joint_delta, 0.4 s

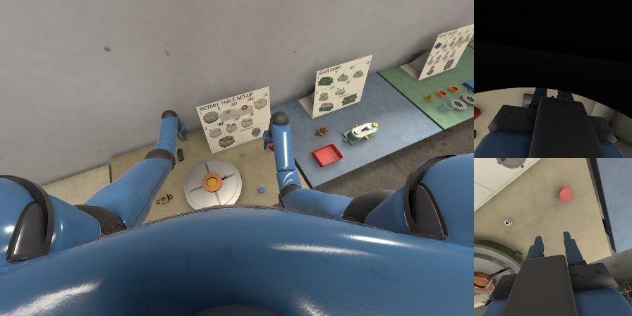R joints -2 12 93 0 -105 2, 509 -203 137, 0 0 -100, 0 -100 0, 42. L joints 9 37 38 -1 -63 8, 663 317 56, 20 6 -98, 29 -96 0, 24. Torso joints 845. Base. Camera 91 -3 899, 42 -2 -91, -5 -100 0

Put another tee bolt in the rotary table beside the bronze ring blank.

L500502495500503500476 B500500500
